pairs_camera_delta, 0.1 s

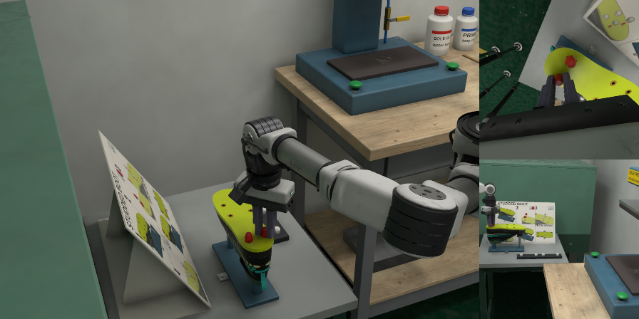R 52 146 1226, 3 86 52, -90 -20 38, 15. Base. Camera 1717, -3 -86 -51

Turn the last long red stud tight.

position x=+0 y=+0 z=+0 rotation rx=+0.9 ry=+27.2 rz=+16.4 grip=-15 | base forward=+0 left=+0 turn_left=+0.0
